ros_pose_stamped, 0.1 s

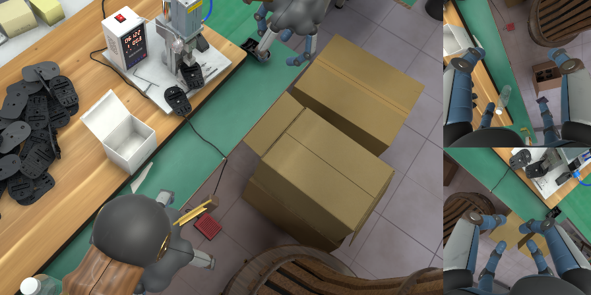R 554 -318 298, 11 4 -99, -4 -100 -5, 70, tips 0 -44 178, 19 0 172, 0 45 179, -51 0 179. L 446 219 305, 5 -9 -99, -89 -46 -1, 175, tips 0 96 183, 99 0 182, 0 -99 182, -99 0 182. Camera 323 290 1011, 20 -39 -90, -78 -61 9
right_pose: {position: {x: 0.5540, y: -0.3179, z: 0.2984}, orientation: {x: -0.998, y: 0.019, z: -0.053, w: 0.022}}
right_gripper: {position: 0.0700}
right_thumb: {thumb_x: 0.0000, thumb_y: -0.0443, thumb_z: 0.1784}
right_index: {index_x: 0.0188, index_y: 0.0000, index_z: 0.1725}
right_middle: {middle_x: 0.0000, middle_y: 0.0453, middle_z: 0.1792}
right_ring: {ring_x: -0.0505, ring_y: 0.0000, ring_z: 0.1791}
left_pose: {position: {x: 0.4460, y: 0.2189, z: 0.3050}, orientation: {x: 0.853, y: -0.520, z: 0.048, w: 0.026}}
left_gripper: {position: 0.1755}
left_thumb: {thumb_x: 0.0000, thumb_y: 0.0962, thumb_z: 0.1830}
left_index: {index_x: 0.0988, index_y: 0.0000, index_z: 0.1820}
left_middle: {middle_x: 0.0000, middle_y: -0.0988, middle_z: 0.1820}
left_ring: {ring_x: -0.0988, ring_y: 0.0000, ring_z: 0.1820}

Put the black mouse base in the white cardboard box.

right_thumb: {thumb_x: 0.0000, thumb_y: -0.0452, thumb_z: 0.1789}
right_index: {index_x: 0.0083, index_y: 0.0000, index_z: 0.1660}
right_middle: {middle_x: 0.0000, middle_y: 0.0450, middle_z: 0.1787}
right_ring: {ring_x: -0.0501, ring_y: 0.0000, ring_z: 0.1790}
left_gripper: {position: 0.1583}
left_thumb: {thumb_x: 0.0000, thumb_y: 0.0909, thumb_z: 0.1843}
left_index: {index_x: 0.0859, index_y: 0.0000, index_z: 0.1844}
left_middle: {middle_x: 0.0000, middle_y: -0.0864, middle_z: 0.1844}
left_ring: {ring_x: -0.0859, ring_y: 0.0000, ring_z: 0.1844}
